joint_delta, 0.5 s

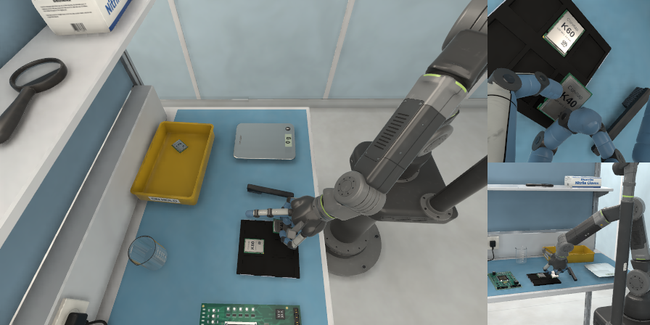R joints -30 7 18 122 130 -35 -5, 425 283 926, 57 2 -82, 0 -100 -2, 28, tips 0 -20 135, 115 0 129, 0 24 132, 21 0 95. Camera 467 516 1582, 10 -56 -82, -99 -7 -7

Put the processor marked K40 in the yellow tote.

R559443464475536557332485t500501498i500500500m500497499r500500501
